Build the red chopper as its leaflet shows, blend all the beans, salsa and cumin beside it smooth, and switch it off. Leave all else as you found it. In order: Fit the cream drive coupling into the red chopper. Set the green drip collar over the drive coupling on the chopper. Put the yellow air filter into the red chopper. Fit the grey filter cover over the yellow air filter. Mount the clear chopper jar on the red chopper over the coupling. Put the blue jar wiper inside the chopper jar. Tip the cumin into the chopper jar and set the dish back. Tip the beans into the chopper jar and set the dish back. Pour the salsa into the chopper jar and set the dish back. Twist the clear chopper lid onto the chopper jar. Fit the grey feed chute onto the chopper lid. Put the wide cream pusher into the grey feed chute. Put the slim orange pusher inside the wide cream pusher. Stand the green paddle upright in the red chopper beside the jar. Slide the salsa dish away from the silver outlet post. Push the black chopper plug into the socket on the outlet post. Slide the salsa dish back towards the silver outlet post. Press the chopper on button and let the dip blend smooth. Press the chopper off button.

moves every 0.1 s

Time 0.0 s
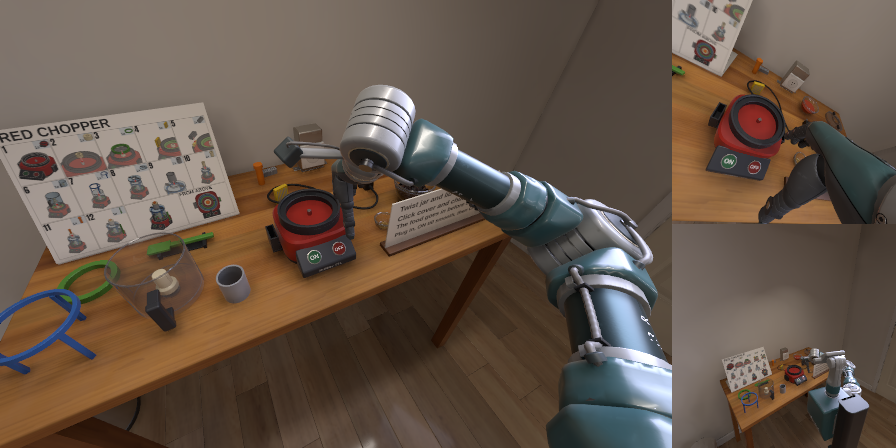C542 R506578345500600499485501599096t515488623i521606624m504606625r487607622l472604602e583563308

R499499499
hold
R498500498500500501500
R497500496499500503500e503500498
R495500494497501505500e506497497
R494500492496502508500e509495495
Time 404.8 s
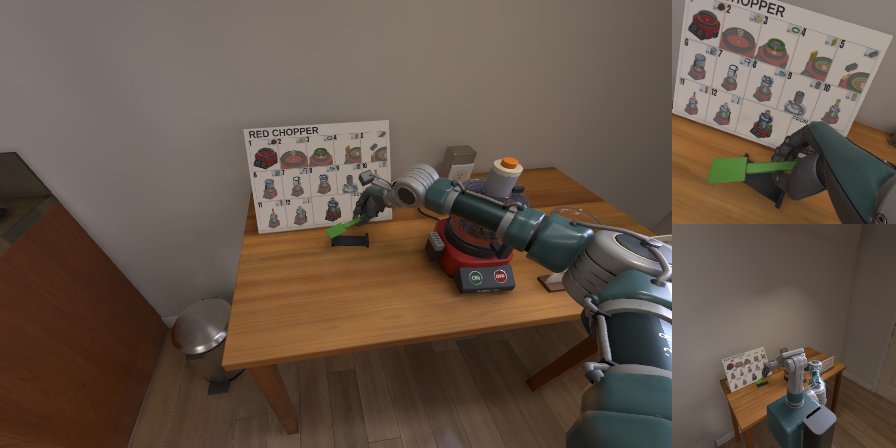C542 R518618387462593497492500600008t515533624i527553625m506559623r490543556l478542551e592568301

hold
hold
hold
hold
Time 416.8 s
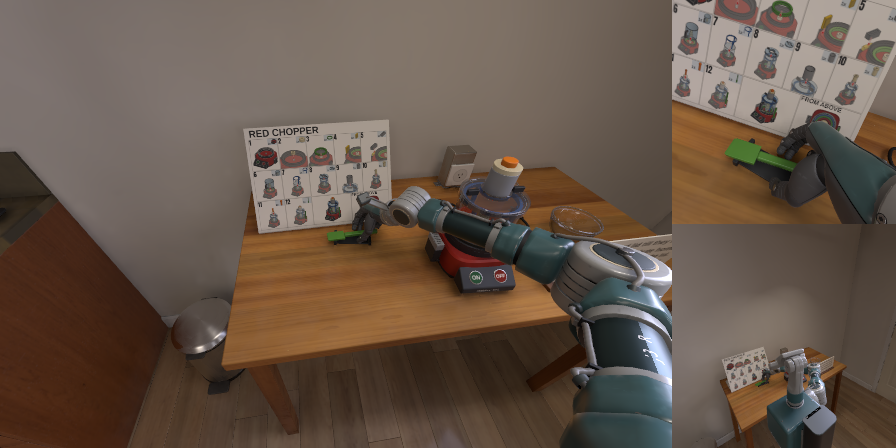C542 R517633386462593497493500600034t515522624i524572625m506571625r490540566l479539560e589575300

hold
hold
hold
hold
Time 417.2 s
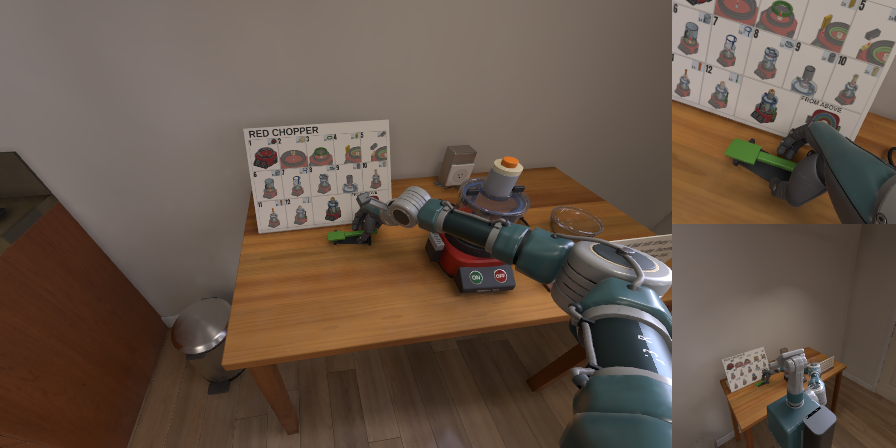C542 R517633386462593497493500600034t515522624i524572625m506571625r490540566l479539560e589575300

hold
hold
hold
hold
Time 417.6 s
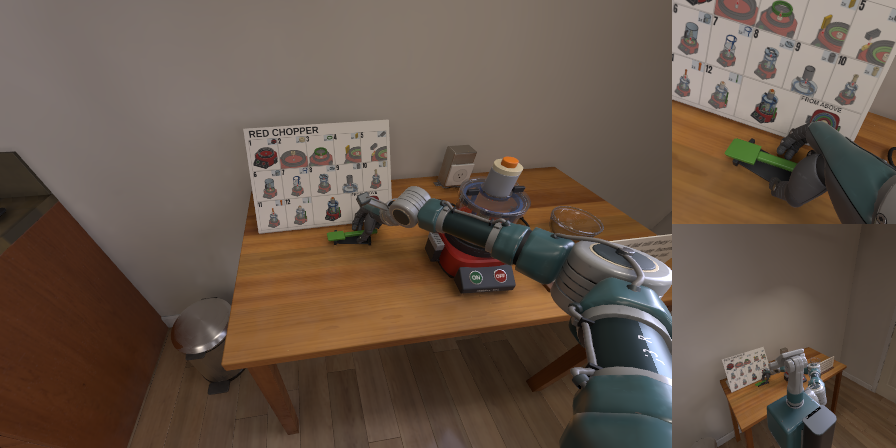C542 R517633386462593497493500600034t515522624i524572625m506571625r490540566l479539560e589575300

hold
hold
hold
hold
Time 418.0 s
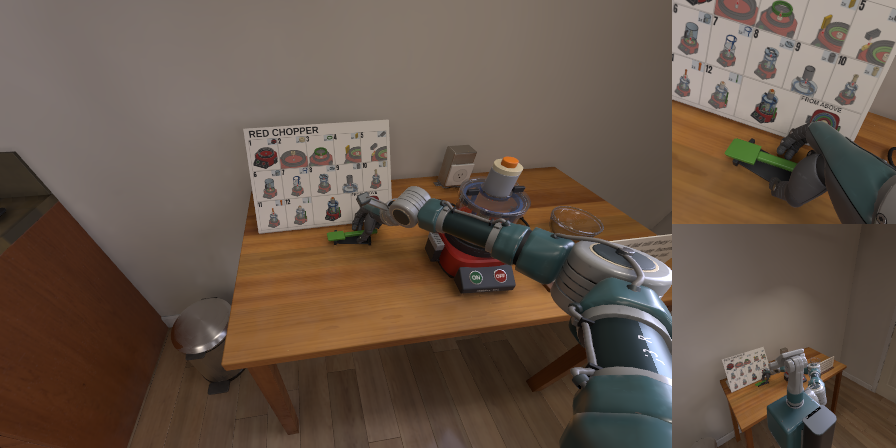C542 R517633386462593497493500600034t515522624i524572625m506571625r490540566l479539560e589575300

hold
hold
hold
hold
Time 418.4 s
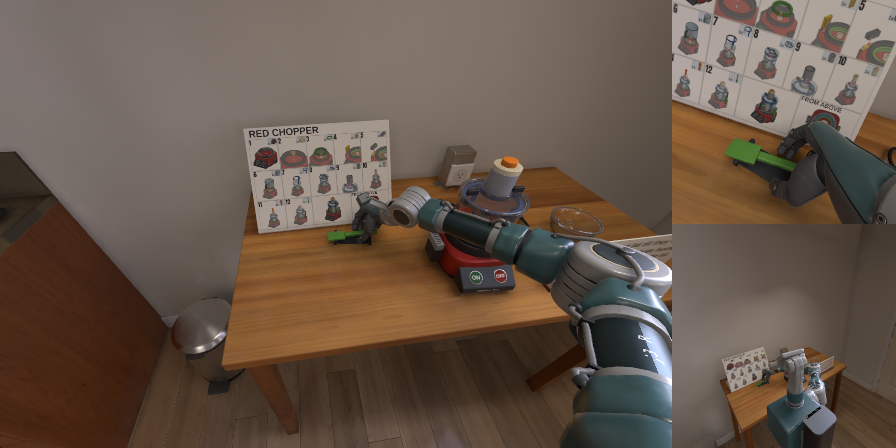C542 R517633386462593497493500600034t515522624i524572625m506571625r490540566l479539560e589575300

hold
hold
hold
hold
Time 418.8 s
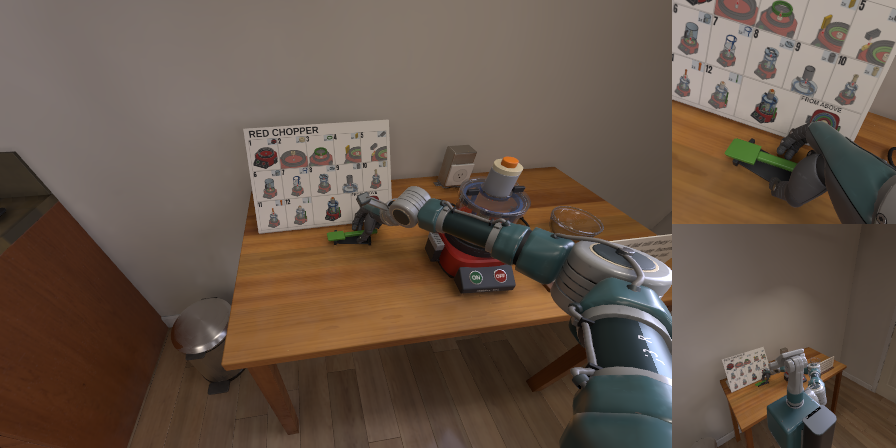C542 R517633386462593497493500600034t515522624i524572625m506571625r490540566l479539560e589575300

hold
hold
R500500501500498500500
R500500503500495500500
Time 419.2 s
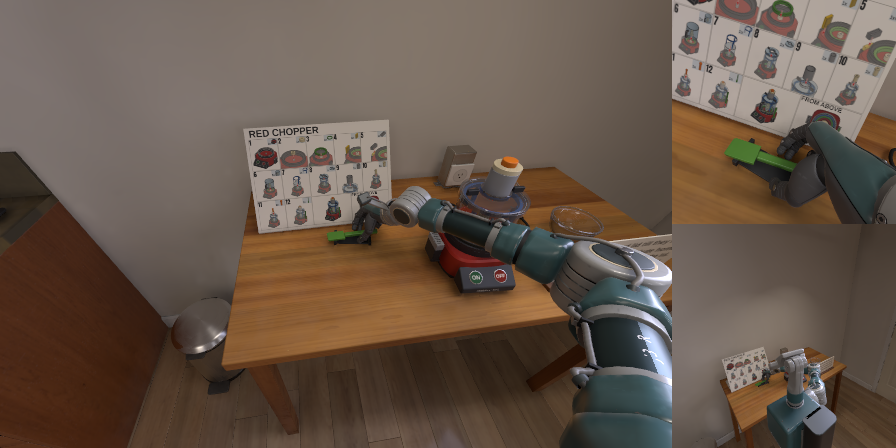C542 R517634386462593496491500600034t515522624i524572625m506571625r490540566l479539560e589575300

R500500504500494500500
R501500504501494499500
R501499502
hold
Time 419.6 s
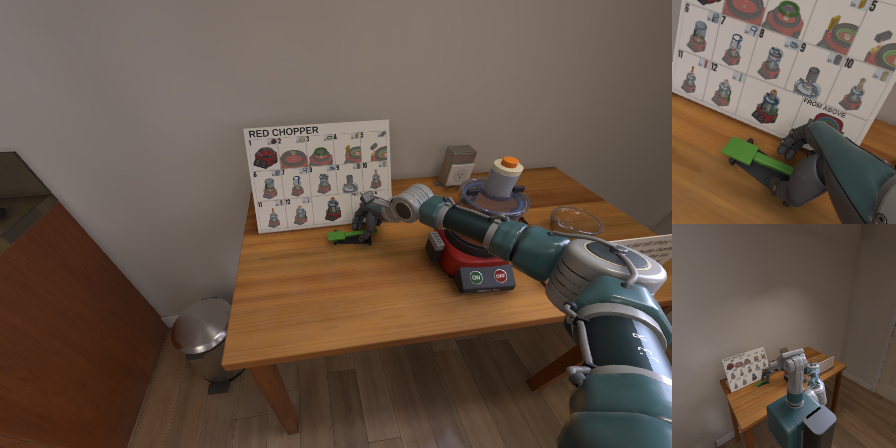C543 R518634388463593494484500599034t515522624i524572625m506571625r490540566l479539560e588575301

R499499499500500500500
hold
hold
hold
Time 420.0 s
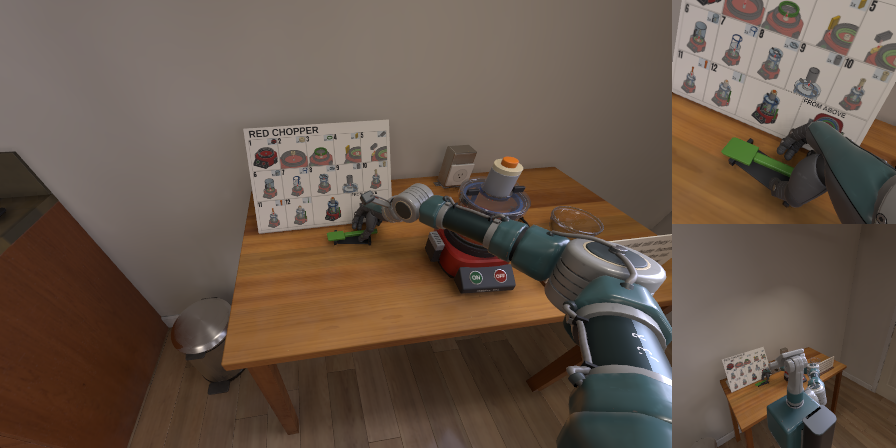C543 R518634388463593494484500599034t515522624i524572625m506571625r490540566l479539560e588575301

hold
Rt500504500i499495500m500494500
Rt500510500i499489500m500489500
Rt500510500i500488500m500488500
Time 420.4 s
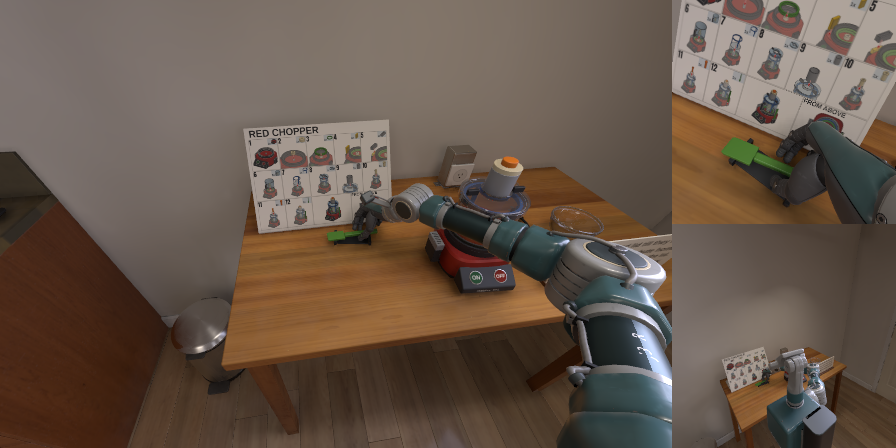C543 R518634388463593494484500599021t515528624i523565625m506564626r490540566l479539560e588575301

Rt500510500i500492500m500494500
Rt500502500i500495500m500496500
Rt500498500i500499500m500499500
Rt501515494i498491496m499490495r500500499l500501499
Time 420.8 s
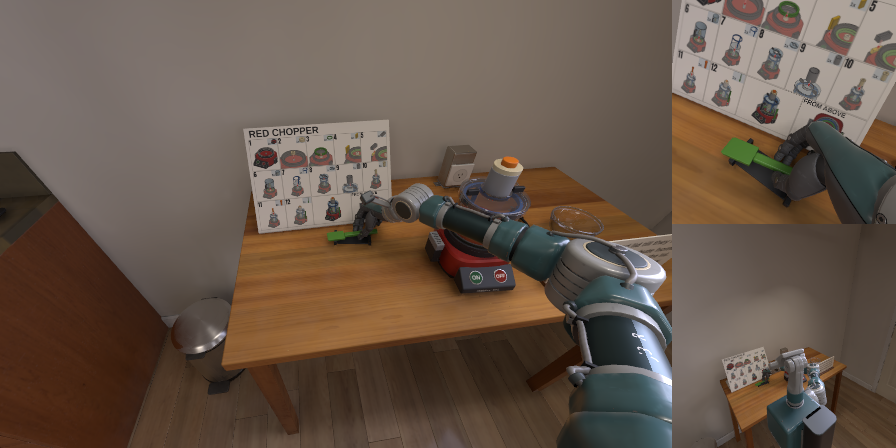C542 R518634388463593494484500599013t515531624i524559625m506559626r490540566l479539560e588575301

Rt504533485i497484493m499483491r500500497l501500497
Rt505540479i496481491m499480489
Ri497481491r500500497l501500497
Ri498480491r500500497l501500497
